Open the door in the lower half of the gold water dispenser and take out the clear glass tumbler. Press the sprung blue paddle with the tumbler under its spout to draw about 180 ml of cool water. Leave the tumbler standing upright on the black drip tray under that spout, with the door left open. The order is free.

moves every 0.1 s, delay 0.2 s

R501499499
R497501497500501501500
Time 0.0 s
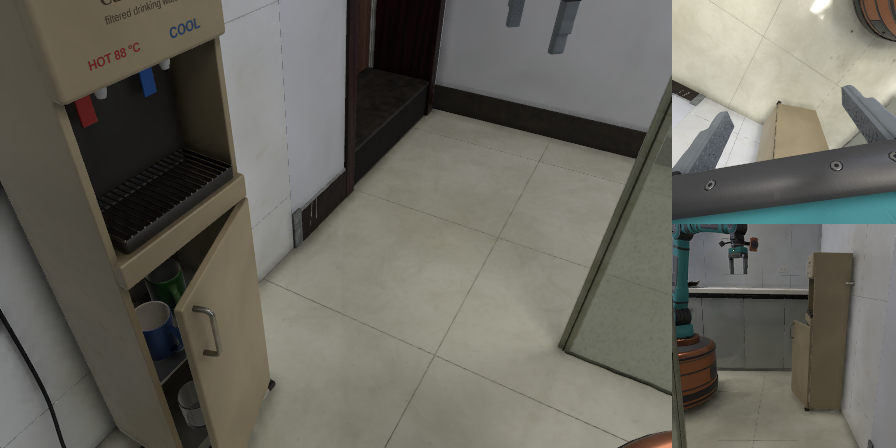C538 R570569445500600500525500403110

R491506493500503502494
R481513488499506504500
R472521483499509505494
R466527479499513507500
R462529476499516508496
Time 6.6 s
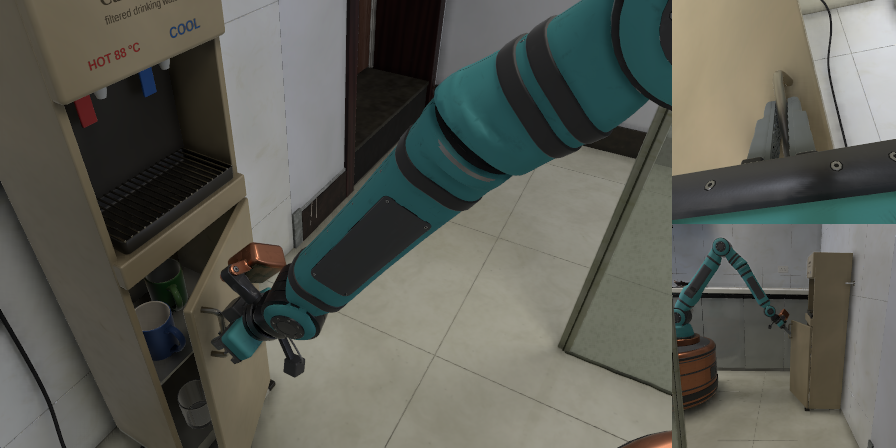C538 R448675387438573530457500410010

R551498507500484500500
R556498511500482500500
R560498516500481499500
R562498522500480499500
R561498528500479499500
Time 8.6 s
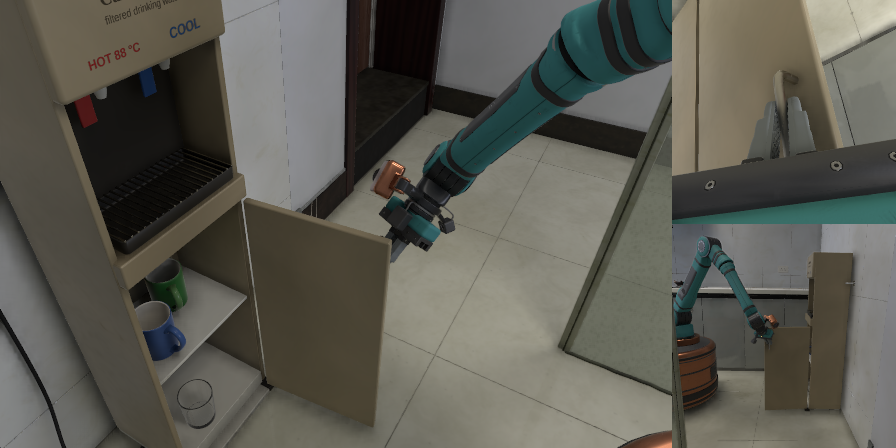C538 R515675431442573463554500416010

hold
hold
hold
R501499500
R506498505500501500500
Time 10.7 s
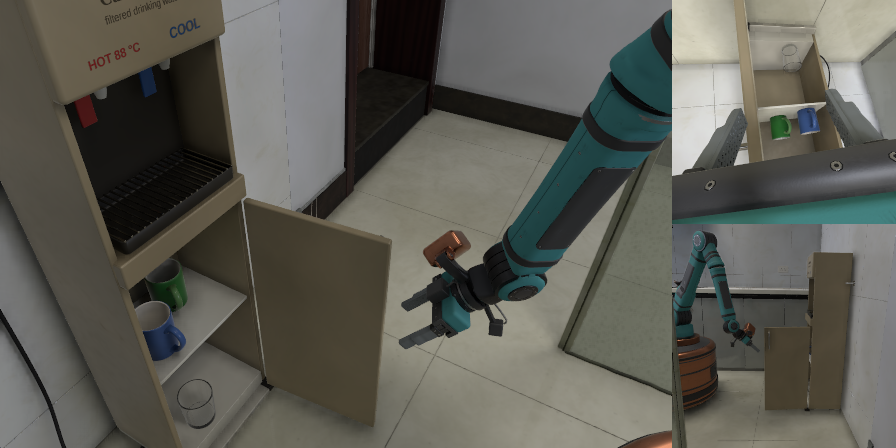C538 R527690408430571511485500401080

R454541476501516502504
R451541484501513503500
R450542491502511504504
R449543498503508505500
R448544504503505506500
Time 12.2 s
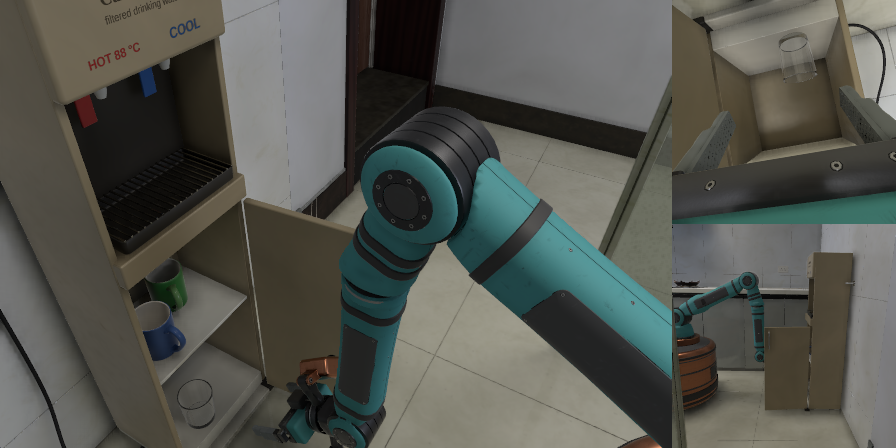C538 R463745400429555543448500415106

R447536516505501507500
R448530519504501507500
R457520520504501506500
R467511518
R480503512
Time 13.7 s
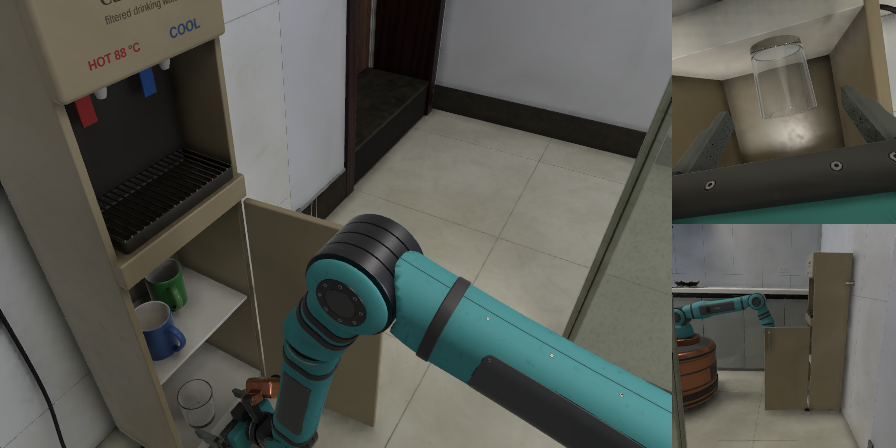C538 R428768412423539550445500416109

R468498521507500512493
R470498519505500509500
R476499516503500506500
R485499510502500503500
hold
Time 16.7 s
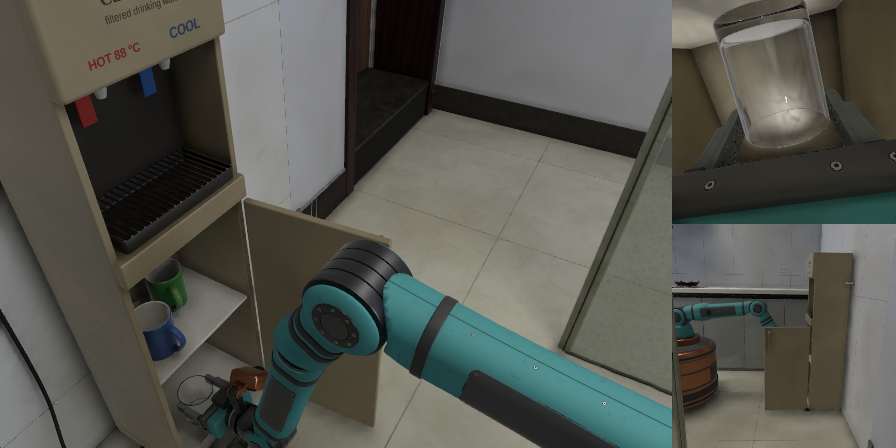C538 R414763422418518554445500416078

R544484472
R551476469
R551467470
R544454476
R535443483
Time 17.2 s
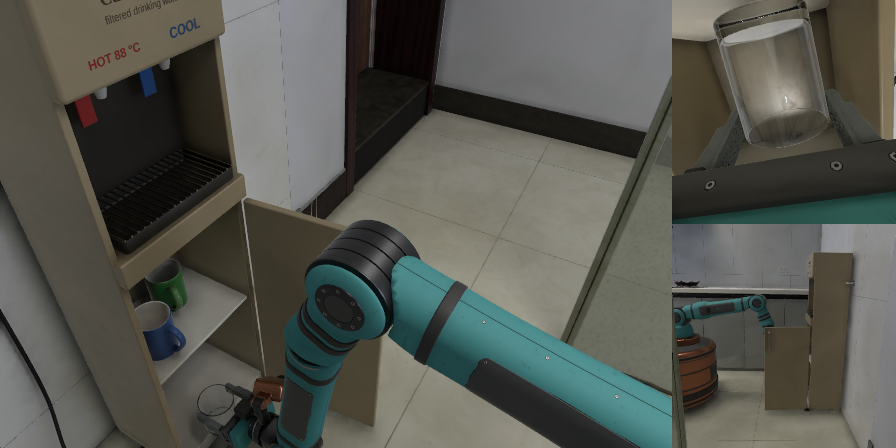C538 R428759413418518554445500416078

R523434492
R514429499
R508427504501500501500
R505426506
R504426506
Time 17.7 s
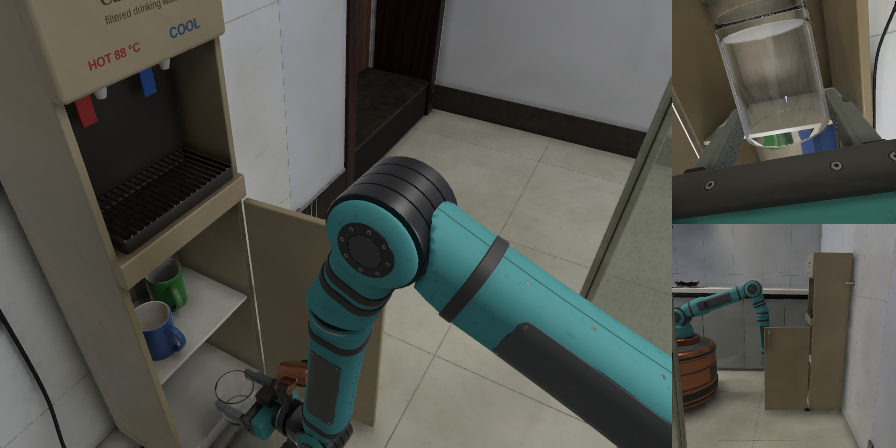C538 R442737406418518554445500416078

R504426506
R504426506
R504427506
R504427506
R504427506
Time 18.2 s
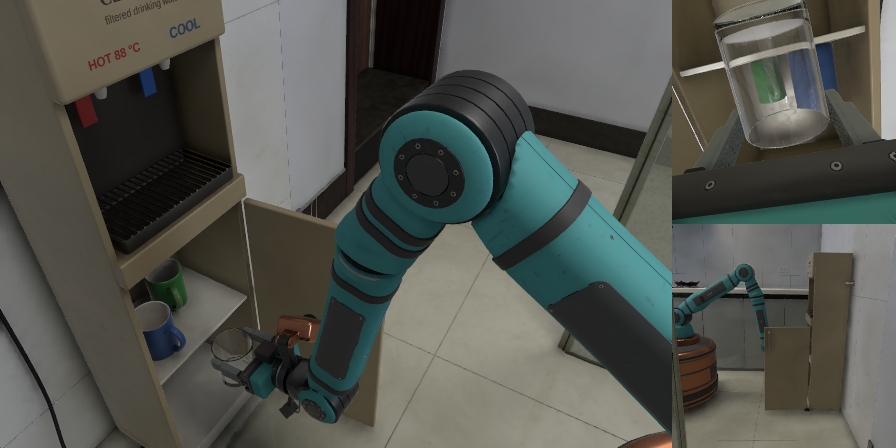C538 R444706409417517554445500416078

R504427506
R504427506
R504427506
R504427506
R504427506
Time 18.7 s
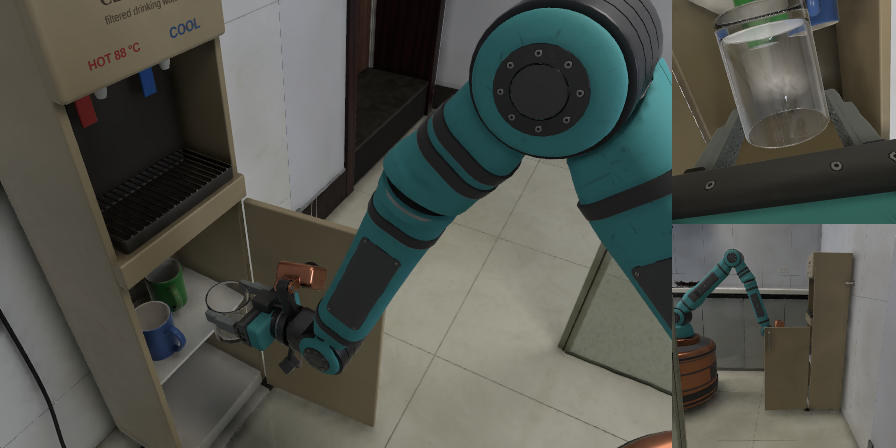C538 R445673411417517554445500416078

R504426506
R505427507
R505427508
R506428511
R506428514
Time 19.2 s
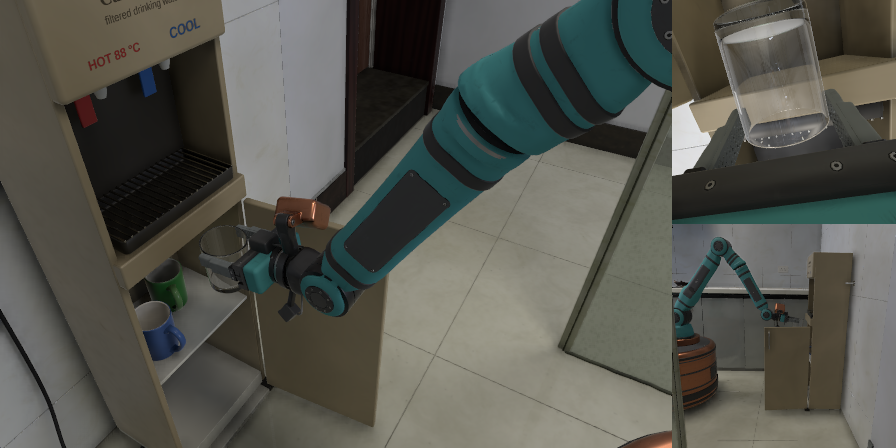C538 R447642414417517554446500416078

R507429517
R506430520
R504432523
R499434527
R487444530
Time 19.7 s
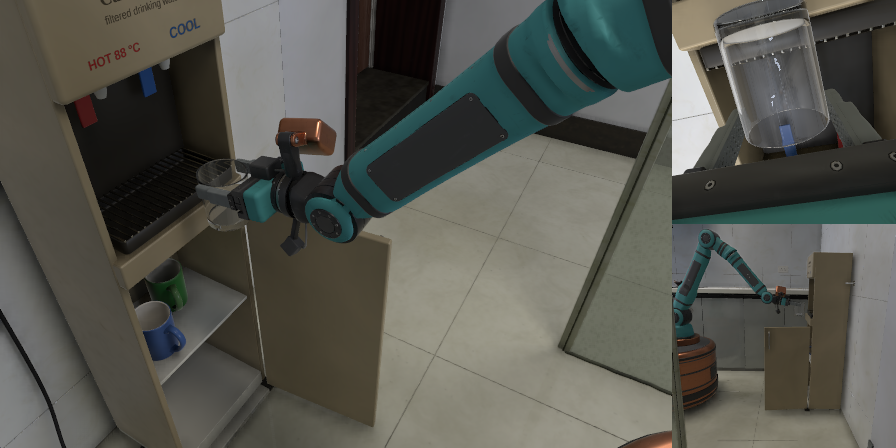C538 R449613421417517554446500416078

R473456533
R461473534
R456485532
R462494525
R471496517
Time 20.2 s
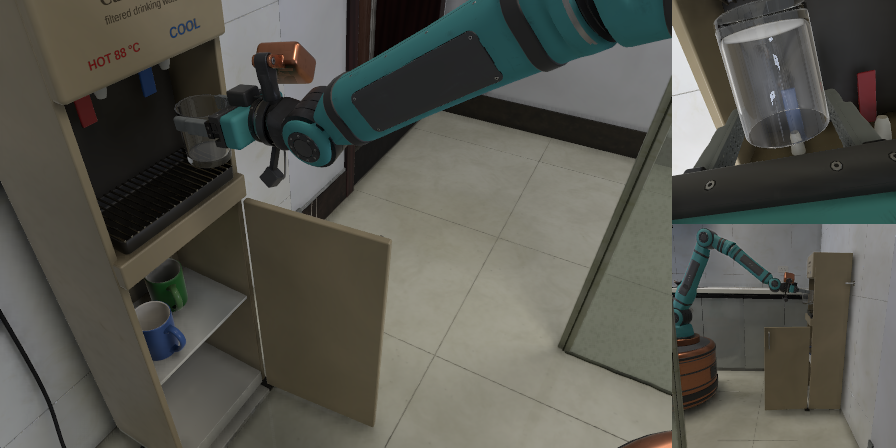C538 R441594433417518554446500416078

R485497509
R494498503
hold
hold
R501498499500499500500
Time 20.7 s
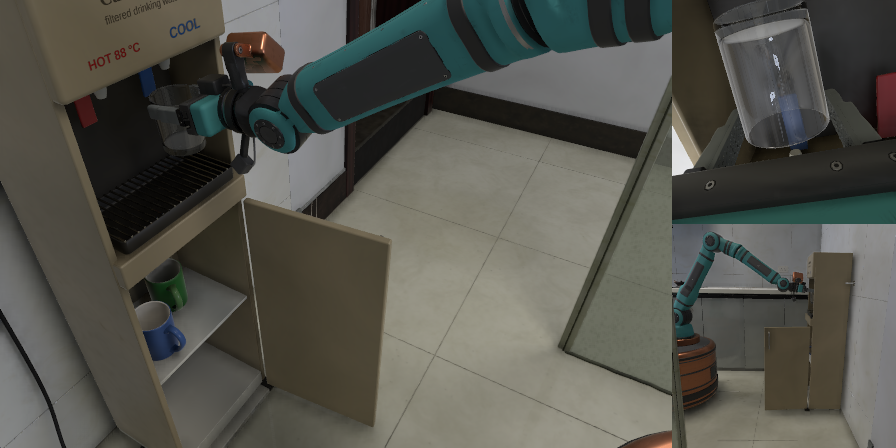C538 R430593441417517554445500416078

hold
R498497501
R492497505
R485498508
R481499510
R481499510
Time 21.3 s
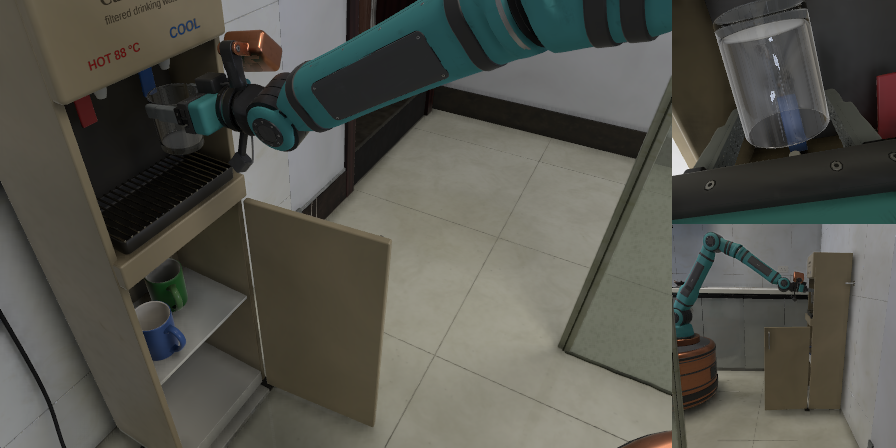C538 R428593442417517553446500416078

R484498509
R487498507
hold
hold
hold
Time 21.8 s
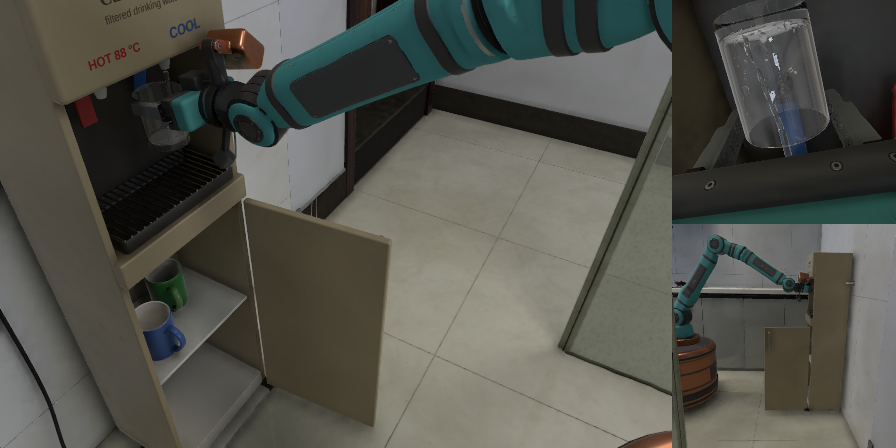C538 R421594446417518553446500416078

hold
hold
hold
hold
hold
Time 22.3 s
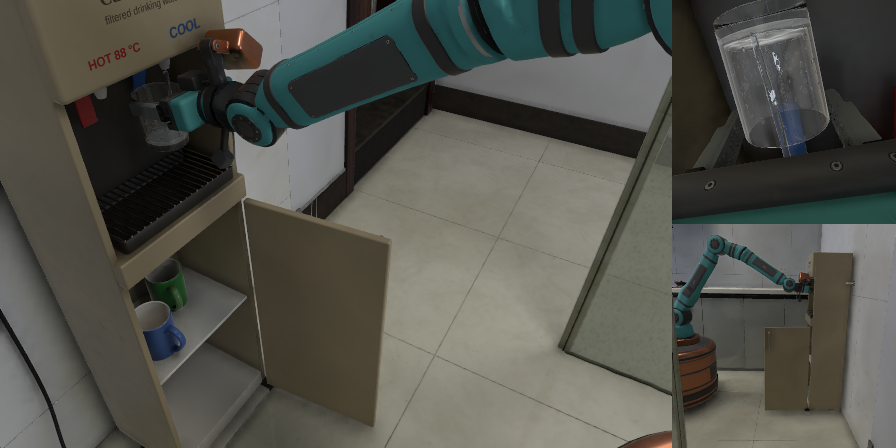C538 R421594446417518553446500416078

hold
hold
hold
hold
hold
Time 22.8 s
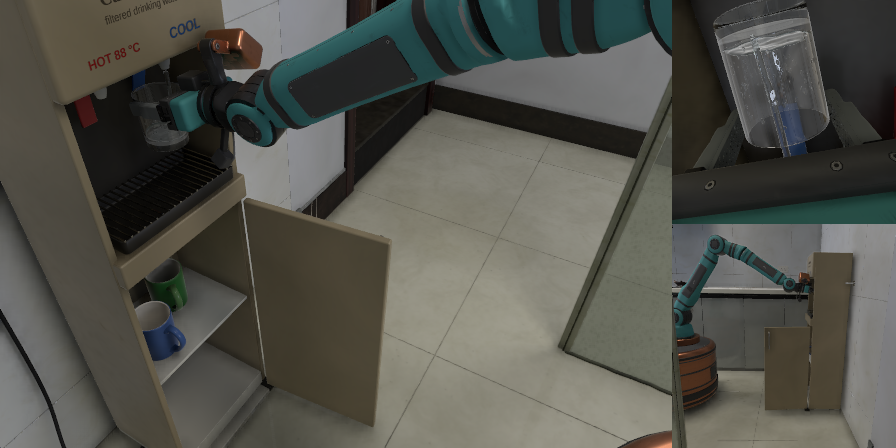C538 R421594446417518553446500416078

hold
hold
hold
hold
hold
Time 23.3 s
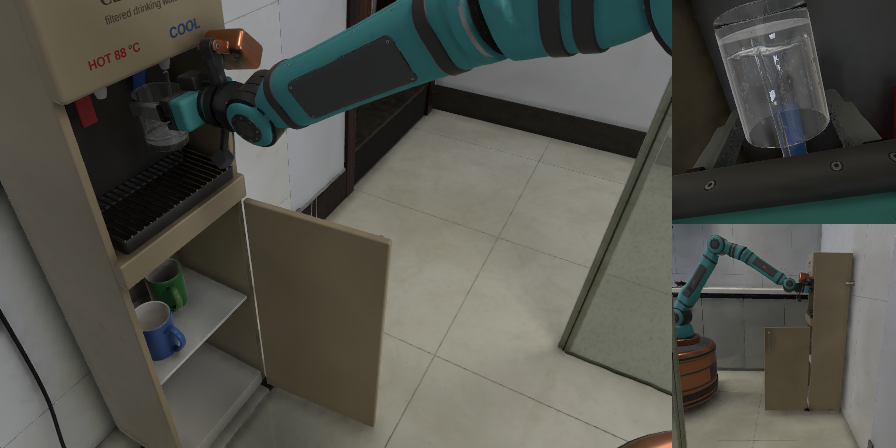C538 R421594446417518553446500416078

hold
hold
hold
hold
hold
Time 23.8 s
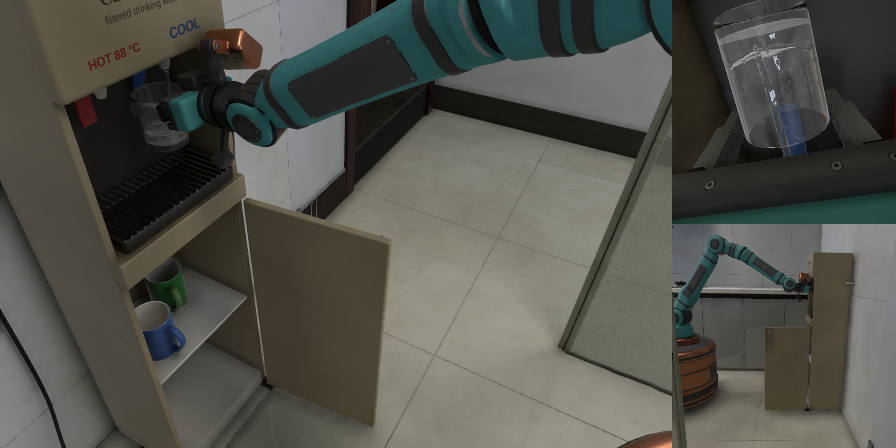C538 R421594446417518553446500416078

hold
hold
hold
hold
hold
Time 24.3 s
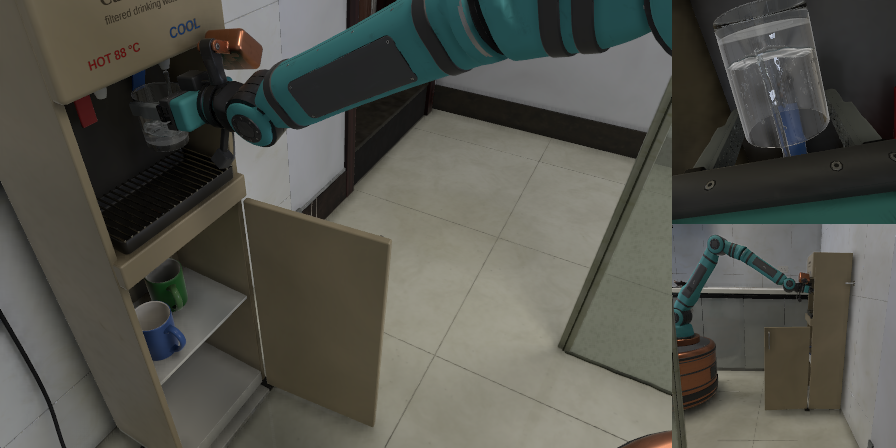C538 R421594446417518553446500416078

hold
hold
hold
hold
hold
